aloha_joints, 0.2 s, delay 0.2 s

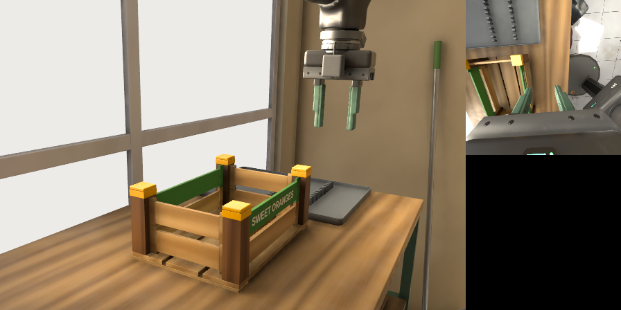R joints -15 24 94 0 61 67, 486 51 238, 0 0 -100, -78 -63 0, 46. Torso joints 484. Base. Camera -106 479 331, 91 -36 -22, -37 -93 2
[-0.270, 0.420, 1.648, 0.001, 1.071, 1.163, 0.42, 0.484, 0.000, 0.000, 0.000]

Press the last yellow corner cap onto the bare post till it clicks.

done
